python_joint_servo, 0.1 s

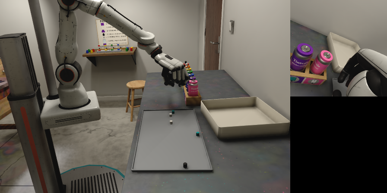R joints 9 4 123 -65 33 75, 595 -161 114, 7 -6 -100, 69 -71 9, 9, tips 24 45 155, 25 89 157, 9 62 105, -14 57 94, -31 56 84. Torso joints 481. Base. Camera 142 -1244 517, 23 90 -36, 96 -27 -6
arm.servo_j([0.160, 0.071, 2.155, -1.141, 0.567, 1.302])
arm.gripper.move(0.009)
arm.move_thumb(0.024, 0.045, 0.155)
arm.move_index(0.025, 0.089, 0.157)
arm.move_middle(0.009, 0.062, 0.105)
arm.move_ring(-0.014, 0.057, 0.094)
arm.move_little(-0.031, 0.056, 0.084)
torso.move(0.481)
base.move(0.000, 0.000, 0.000)

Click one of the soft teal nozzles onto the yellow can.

arm.servo_j([0.242, 0.082, 2.210, -1.246, 0.533, 1.423])
arm.gripper.move(0.010)
arm.move_thumb(0.024, 0.044, 0.155)
arm.move_ring(-0.014, 0.057, 0.093)
arm.move_little(-0.030, 0.056, 0.084)
